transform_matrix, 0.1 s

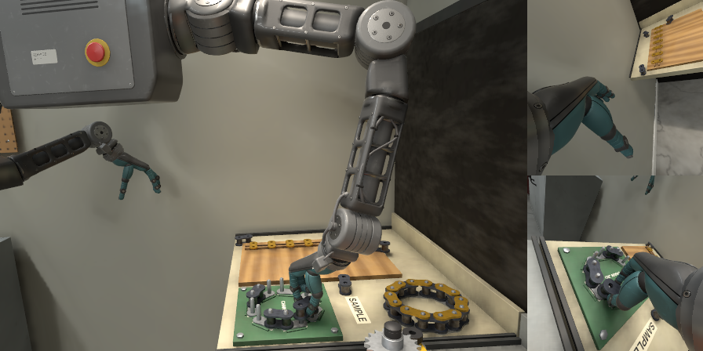R -21 -413 46, 5 3 -100, 71 71 5, 2, tips 16 35 123, 17 58 125, 7 45 63, -11 43 56. L 352 121 209, -1 -1 -100, -71 71 0, 96, tips 15 12 123, 21 -106 124, 4 -106 125, -13 -107 122. Base. Camera -713 -439 456, 97 14 -18, 14 -99 -5
right matrix: -0.706 0.706 0.048 -0.021 0.708 0.706 0.029 -0.413 -0.013 0.055 -0.998 0.046; gripper: 0.002; thumb: 0.016 0.035 0.123; index: 0.017 0.058 0.125; middle: 0.007 0.045 0.063; ring: -0.011 0.043 0.056
left matrix: -0.706 -0.708 -0.006 0.352 -0.708 0.706 -0.009 0.121 0.011 -0.002 -1.000 0.209; gripper: 0.096; thumb: 0.015 0.012 0.123; index: 0.021 -0.106 0.124; middle: 0.004 -0.106 0.125; ring: -0.013 -0.107 0.122
base: 0.000 0.000 0.000

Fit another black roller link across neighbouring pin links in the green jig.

right matrix: -0.706 0.707 0.048 -0.021 0.708 0.705 0.029 -0.413 -0.014 0.054 -0.998 0.036; gripper: 0.000; thumb: 0.018 0.044 0.120; index: 0.018 0.049 0.122
